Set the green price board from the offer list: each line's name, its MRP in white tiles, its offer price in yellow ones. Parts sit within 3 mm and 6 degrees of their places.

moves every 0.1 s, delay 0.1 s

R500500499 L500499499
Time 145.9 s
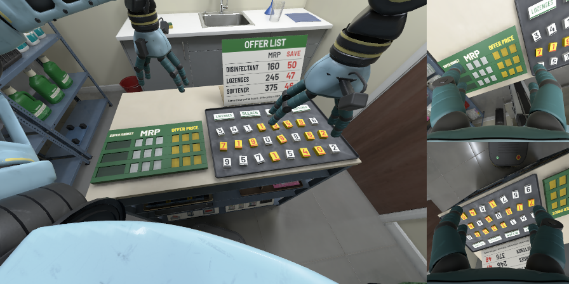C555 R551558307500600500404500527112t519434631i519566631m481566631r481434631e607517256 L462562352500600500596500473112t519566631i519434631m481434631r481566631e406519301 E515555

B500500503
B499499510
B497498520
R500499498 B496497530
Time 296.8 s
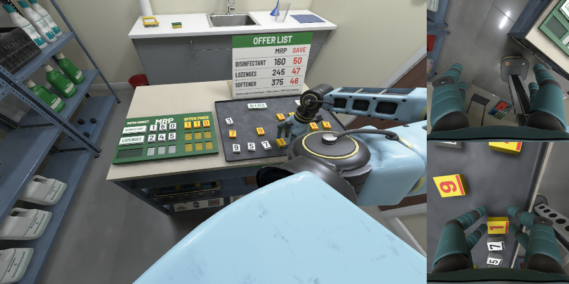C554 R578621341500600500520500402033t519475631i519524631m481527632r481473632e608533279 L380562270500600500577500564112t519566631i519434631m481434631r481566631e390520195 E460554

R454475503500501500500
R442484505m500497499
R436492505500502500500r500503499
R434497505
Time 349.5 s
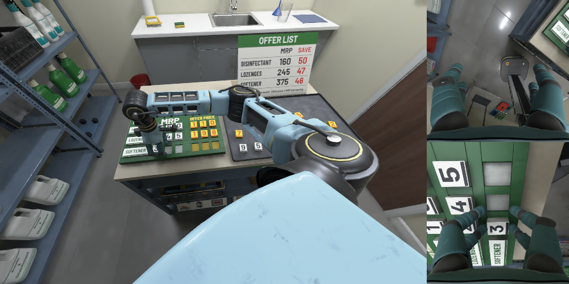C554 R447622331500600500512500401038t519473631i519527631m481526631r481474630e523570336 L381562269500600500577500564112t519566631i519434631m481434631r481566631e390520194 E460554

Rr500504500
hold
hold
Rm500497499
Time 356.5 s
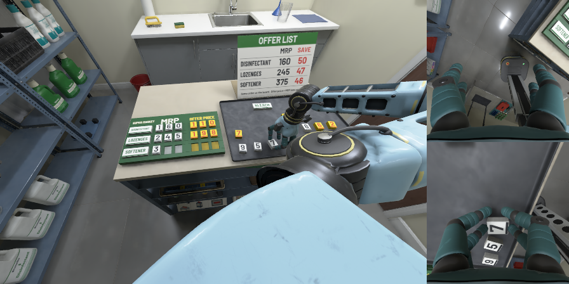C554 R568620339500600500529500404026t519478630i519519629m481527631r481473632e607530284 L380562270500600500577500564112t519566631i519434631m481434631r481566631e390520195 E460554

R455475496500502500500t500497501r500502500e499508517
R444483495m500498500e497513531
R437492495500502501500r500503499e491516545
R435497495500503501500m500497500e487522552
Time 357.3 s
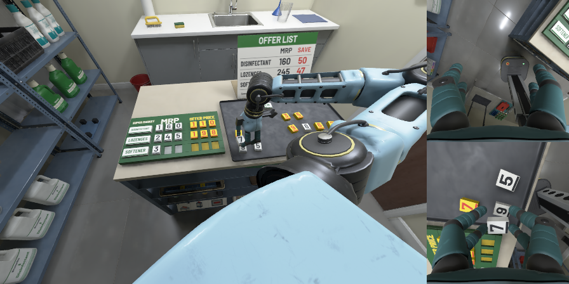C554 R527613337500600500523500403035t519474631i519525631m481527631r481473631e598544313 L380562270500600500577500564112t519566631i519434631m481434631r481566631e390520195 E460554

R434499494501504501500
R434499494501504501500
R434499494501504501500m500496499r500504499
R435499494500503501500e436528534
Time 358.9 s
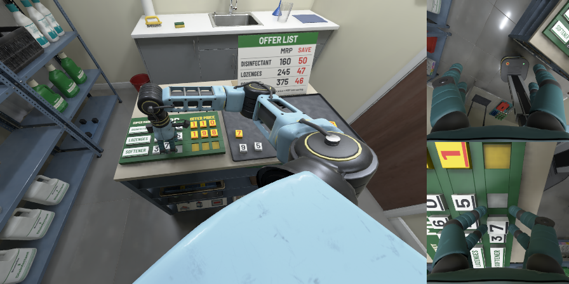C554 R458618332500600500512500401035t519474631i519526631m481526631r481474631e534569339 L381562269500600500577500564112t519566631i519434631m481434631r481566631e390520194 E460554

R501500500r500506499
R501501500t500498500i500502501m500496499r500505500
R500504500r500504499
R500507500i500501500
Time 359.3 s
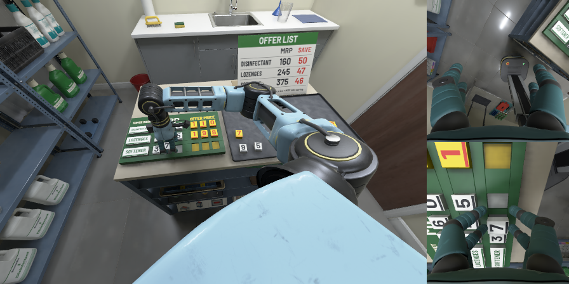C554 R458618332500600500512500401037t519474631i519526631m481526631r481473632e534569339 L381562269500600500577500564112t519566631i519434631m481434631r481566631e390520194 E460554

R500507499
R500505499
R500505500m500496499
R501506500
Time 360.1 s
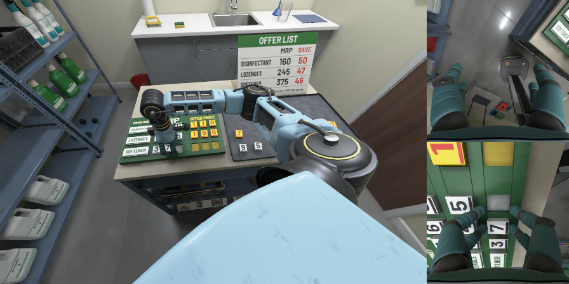C554 R458622332500600500512500401038t519473631i519527631m481527630r481474631e534571338 L381562269500600500577500564112t519566631i519434631m481434631r481566631e390520194 E460554

Rm500497500
hold
Rr500503499
R502499499
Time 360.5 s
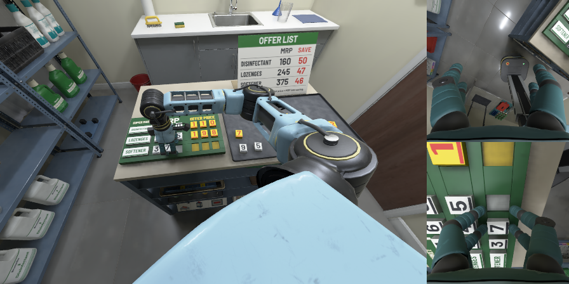C554 R458622332500600500512500401038t519473631i519527631m481527631r481474630e534571338 L381562269500600500577500564112t519566631i519434631m481434631r481566631e390520194 E460554

Rr500502500
Rm500497500
hold
Rr500502500
Rm500497500
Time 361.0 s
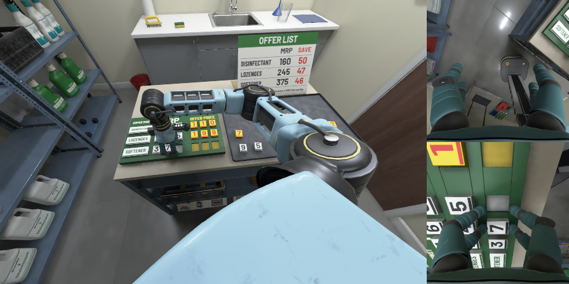C554 R458622332500600500512500401038t519473631i519527631m481527631r481473630e534571338 L381562269500600500577500564112t519566631i519434631m481434631r481566631e390520194 E460554

Rr500502501
Rt500496500i500505500m500502500r500498501
Rm500503500r500497500
Ri500504500m500504500r500497500
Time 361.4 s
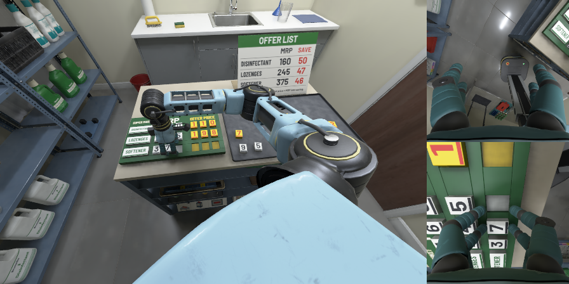C554 R458622332500600500512500401042t519471631i519529631m481527631r481472631e534571338 L381562269500600500577500564112t519566631i519434631m481434631r481566631e390520194 E460554

hold
Rm500503500r500498500
R501498500m500502500
R501495500m500501500
R501490499
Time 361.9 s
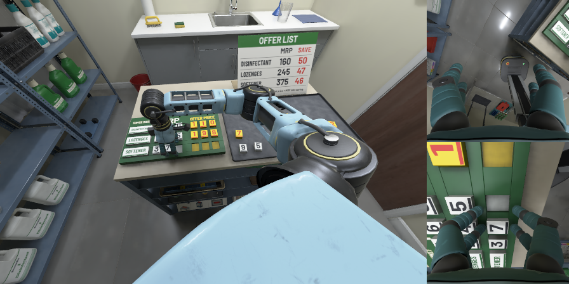C554 R458622332500600500512500401046t519469631i519531631m481531631r481469631e534571338 L381562269500600500577500564112t519566631i519434631m481434631r481566631e390520194 E460554

R504486499
R508483500
R517482500500501500500
R531484501
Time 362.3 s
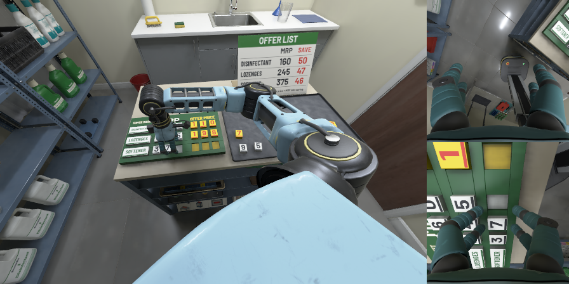C554 R459618332500600500512500401046t519469631i519531631m481531631r481469631e535569339 L381562269500600500577500564112t519566631i519434631m481434631r481566631e390520194 E460554

R544488501500502500500
R555492502500502500500
R561496502500503500500
R563498502500504499500
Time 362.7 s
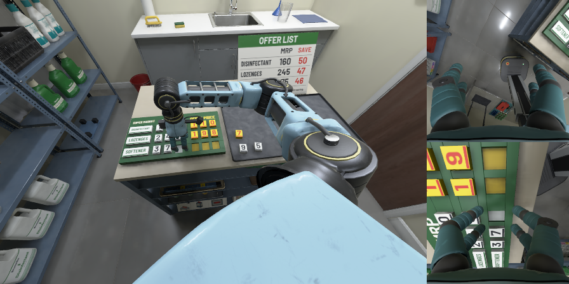C554 R472613332499600500510500401046t519469631i519531631m481531631r481469631e548567340 L381562269500600500577500564112t519566631i519434631m481434631r481566631e390520194 E460554

R564500501499505499500
R564500501499505499500
R564500501499505499500
R563500502500505499500
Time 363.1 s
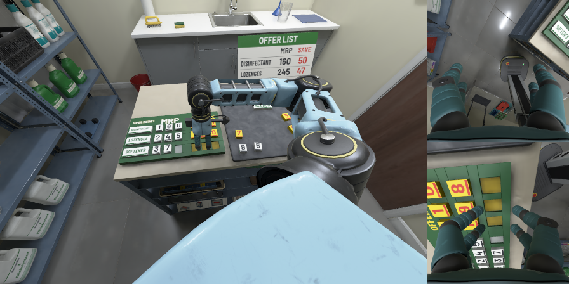C554 R496613333499600500504500400046t519469631i519531631m481531631r481469631e576560333 L381562270500600500577500564112t519566631i519434631m481434631r481566631e390520194 E460554

R563500502500505499500
R563500502500505499500
R563500501499505499500
R563500501499505499500
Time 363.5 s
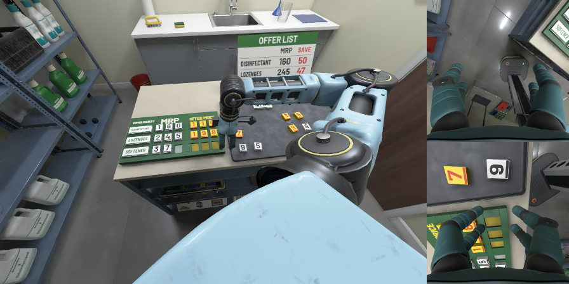C554 R515613334499600501499501400046t519469631i519531631m481531631r481469631e591550322 L380562270500600500577500564112t519566631i519434631m481434631r481566631e390520194 E460554

R563501501500504499500e532466444
R562502501500504499500
R558506501500503500500
R552511501500503500500
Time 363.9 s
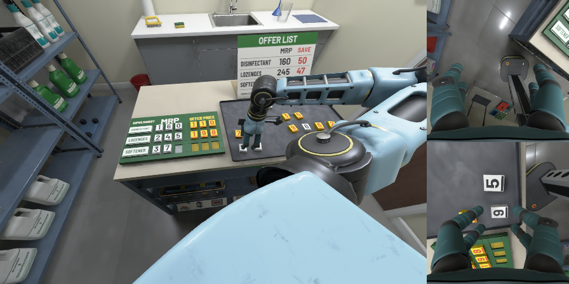C554 R537614335499600500494500400046t519469631i519531631m481531631r481469631e604537302 L380562270500600500577500564112t519566631i519434631m481434631r481566631e390520195 E460554

R541516501
R526517500
R513514500
R505508499
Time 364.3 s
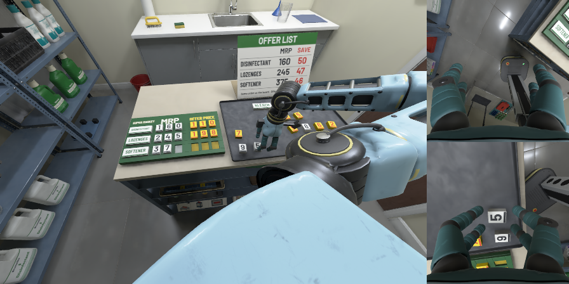C554 R552618335499600500491500400046t519469631i519531631m481531631r481469631e606531291 L380562270500600500577500564112t519566631i519434631m481434631r481566631e390520195 E460554

hold
hold
hold
hold
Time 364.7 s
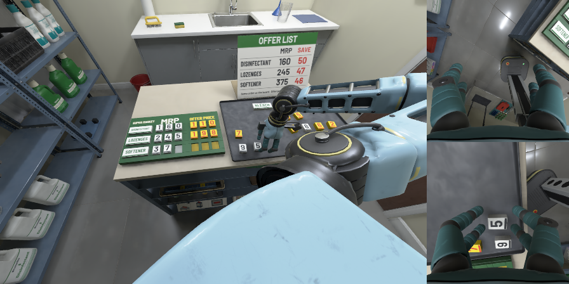C554 R554621335499600500491500400046t519469631i519531631m481531631r481469631e606531291 L380562270500600500577500564112t519566631i519434631m481434631r481566631e390520195 E460554

hold
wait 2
R498503500500501500500
R497506500
R498511500500501500500
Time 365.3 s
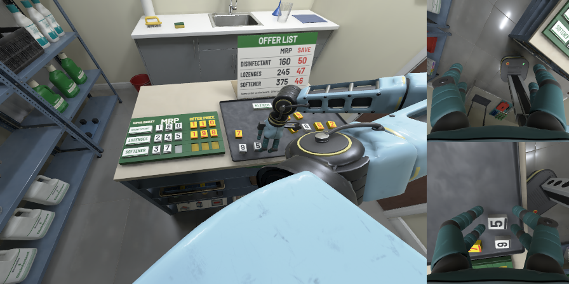C554 R554621335500600500491500400046t519469631i519531631m481531631r481469631e606531291 L380562270500600500577500564112t519566631i519434631m481434631r481566631e390520195 E460554

R499513499
R500510499
hold
hold
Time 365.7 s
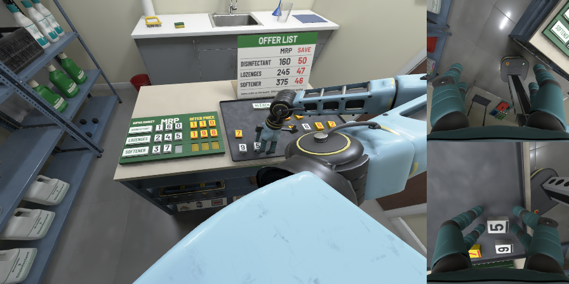C554 R553625335500600500490500401046t519469631i519531631m481531631r481469631e605532294 L380562270500600500577500564112t519566631i519434631m481434631r481566631e390520195 E460554

hold
Rt500505500i500495500m500495500r500505500
hold
Rt500505500i500495500m500495500r500505500
Rt500504499i500494499m500494499r500506499
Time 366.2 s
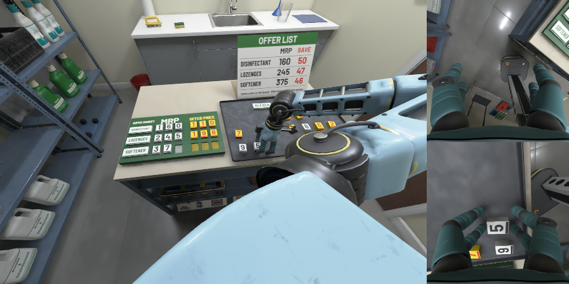C554 R553625336500600500490500401040t519472631i519528631m481528631r481471631e605532294 L380562270500600500577500564112t519566631i519434631m481434631r481566631e390520195 E460554

R501498499t500509497i500486496m500486496r500515496
R500491499t500499500i500499500m500499500r500502500
R498483499t500497501i500503501
R488474498
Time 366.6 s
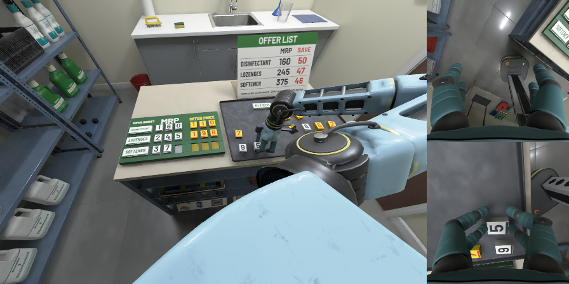C554 R553624336500600500490500401027t519477630i519520630m481527631r481474631e606532293 L380562270500600500577500564112t519566631i519434631m481434631r481566631e390520195 E460554

R475470498500499500500m500498500
R459475498500498500500e495516525
R447483498500496500500m500497500r500502499e489525542
R440491498500495500500r500503499
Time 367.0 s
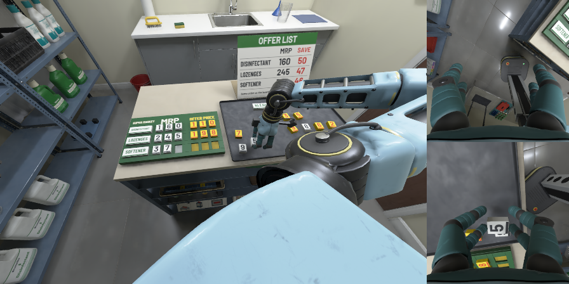C554 R543614336500600500491500400035t519474631i519525631m481527631r481473632e604536300 L380562270500600500577500564112t519566631i519434631m481434631r481566631e390520195 E460554

R437496498500495500500
R436498497500495501500m500497499
R436499496500495501500m500496499
R436499496500494501500r500503499
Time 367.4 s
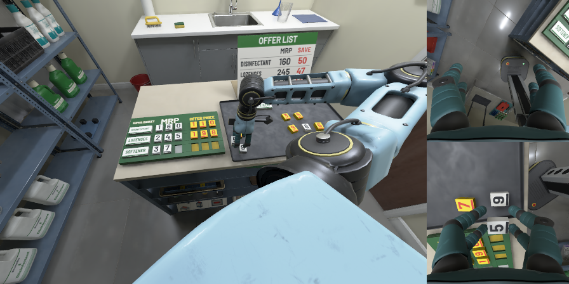C554 R524613335501600500497500400035t519474631i519525631m481527632r481473631e597545315 L380562270500600500577500564112t519566631i519434631m481434631r481566631e390520195 E460554

R436499496500494501500r500504499
R436499496500494501500m500496499
R436499497501495501500e437529530
R437500497501495501500r500504500e435521524
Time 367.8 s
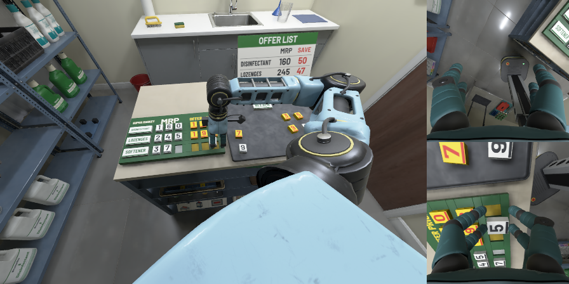C554 R501613334500600499504499400035t519474631i519525631m481526631r481473631e578559332 L380562270500600500577500564112t519566631i519434631m481434631r481566631e390520194 E460554

R438502496501495501500
R442504497501496501500m500496499r500505500
R449507497501497501500
R463511498m500495499r500505499
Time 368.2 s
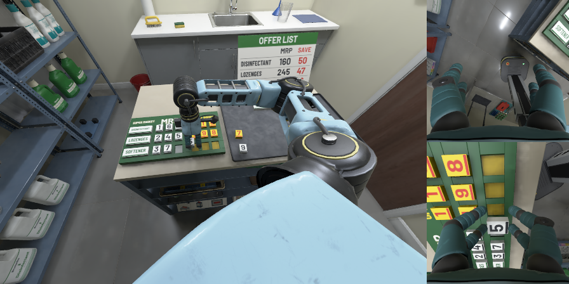C554 R480614334500600500509500400035t519474631i519525631m481526631r481473631e555566339 L381562270500600500577500564112t519566631i519434631m481434631r481566631e390520194 E460554

R477513498r500505499
R490510499
hold
Rr500506498
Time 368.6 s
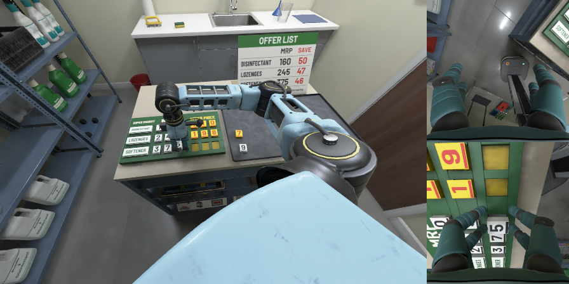C554 R469618333500600500511500401035t519474631i519525631m481526631r481474632e545569339 L381562269500600500577500564112t519566631i519434631m481434631r481566631e390520194 E460554

hold
hold
Rm500494499
hold
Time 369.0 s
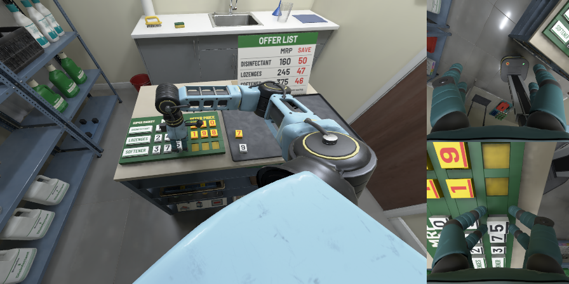C554 R469618333500600500511500401035t519474631i519525631m481526631r481474631e545569339 L381562270500600500577500564112t519566631i519434631m481434631r481566631e390520194 E460554

hold
R502500500
Rr500506499
Rm500493499
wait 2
R499503499500499500500t500499500i500502500m500495498r500505499
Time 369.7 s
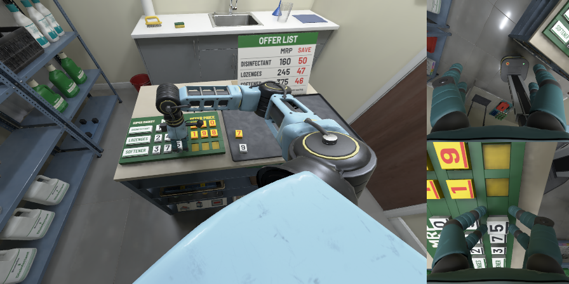C554 R469618333500600500511500401035t519474631i519525631m481526631r481474631e545569339 L381562270500600500577500564112t519566631i519434631m481434631r481566631e390520194 E460554

R498507499
R498507499r500504499
R500506499m500496499
R501505499
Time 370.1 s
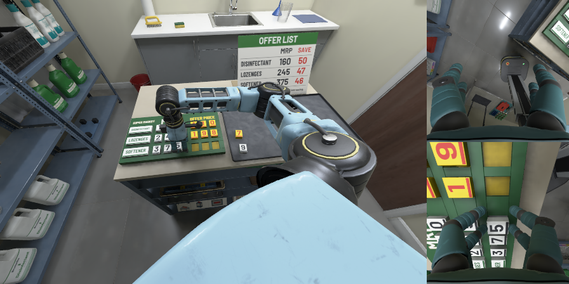C554 R468620333500600500512500401037t519473631i519527631m481526631r481473631e545570339 L381562270500600500577500564112t519566631i519434631m481434631r481566631e390520194 E460554

R501506499
R501505499
hold
Rr500504499
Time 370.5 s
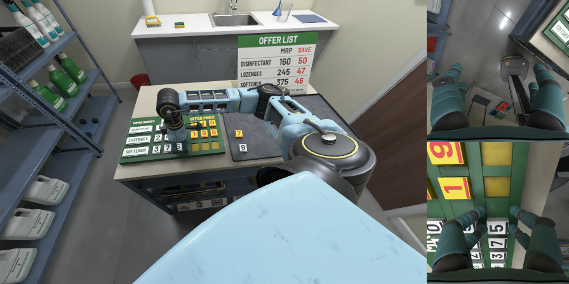C554 R468622333500600500512500401037t519473631i519527631m481526631r481473631e545571339 L381562270500600500577500564112t519566631i519434631m481434631r481566631e390520194 E460554

Rm500497500
hold
Rt500495500i500505500m500501500r500499499
Rm500502500r500498499
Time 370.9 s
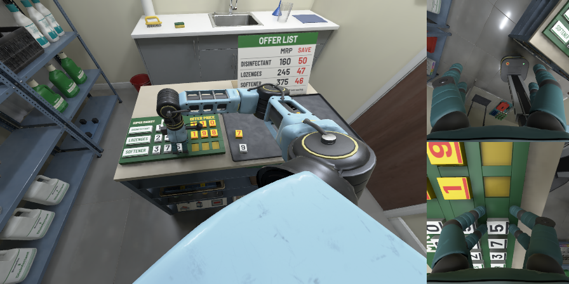C554 R468622333500600500512500401039t519472631i519528631m481527631r481473631e545571339 L381562270500600500577500564112t519566631i519434631m481434631r481566631e390520194 E460554

Ri500504500m500503500r500498500
Rt500499500m500503500r500497500
Rr500497501
R501498500m500502500
R501497500
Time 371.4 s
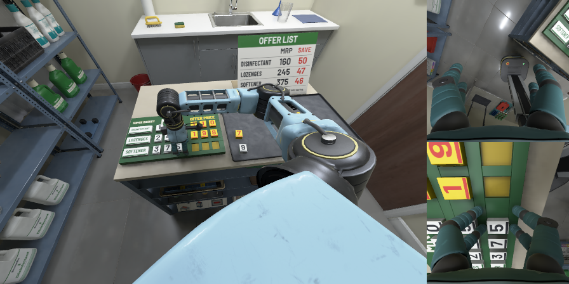C554 R468622333500600500512500401046t519469631i519531631m481530631r481470631e545571339 L381562270500600500577500564112t519566631i519434631m481434631r481566631e390520194 E460554

R501492500
R502488499
R505484501
R512482503
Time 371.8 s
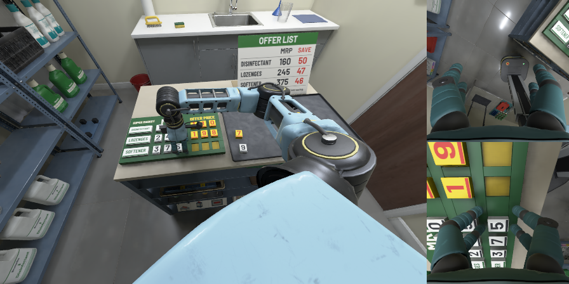C554 R468620333500600500512500401046t519469631i519531631m481531631r481469631e545570339 L381562270500600500577500564112t519566631i519434631m481434631r481566631e390520194 E460554

R525482509
R540485514500499500500
R552490519
R559495522
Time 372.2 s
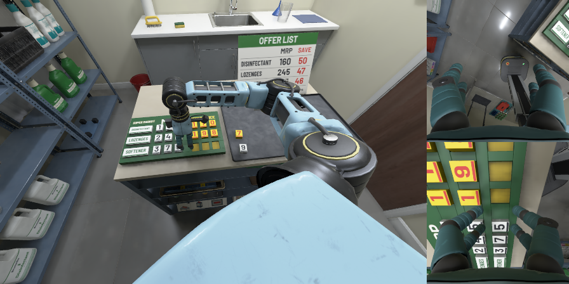C554 R476614336499600500512501401046t519469631i519531631m481531631r481469631e553567339 L381562269500600500577500564112t519566631i519434631m481434631r481566631e391520194 E460554

R562498523499499499500
R563500523
R562500523500498499500
R562500522
